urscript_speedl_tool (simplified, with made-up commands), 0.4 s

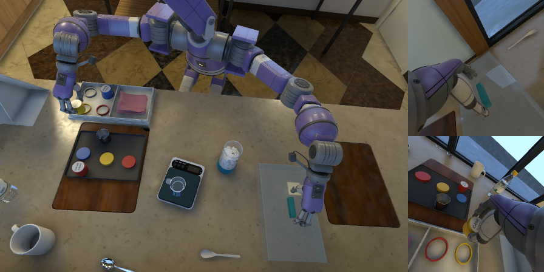R -429 741 543, 0 100 -1, -26 -1 -96, 40, tips 15 19 124, 24 74 125, 6 75 125, -10 41 58. L 379 747 177, 0 100 0, 4 0 100, 88, tips 15 5 124, 24 -98 126, 7 -98 125, -10 -40 66. Base. Camera 1697, 8 86 50, 100 -9 0

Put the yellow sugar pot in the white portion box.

right: speedl(in_tool([-0.060, -0.085, 0.001, 0.01, -0.01, 0.24]), a=5)
right: rq_move(187)
right: set_thumb([0.000, 0.000, 0.000])
right: set_index([0.000, 0.000, 0.000])
right: set_middle([0.000, 0.000, 0.000])
right: set_ring([0.000, 0.002, -0.004])
left: speedl(in_tool([0.000, 0.000, 0.000, 0.00, 0.00, 0.00]), a=5)
left: rq_move(22)
left: set_thumb([0.000, 0.000, 0.000])
left: set_index([0.000, 0.000, 0.000])
left: set_middle([0.000, 0.000, 0.000])
left: set_ring([0.000, 0.000, 0.000])
set_base([0.000, 0.000, 0.000])
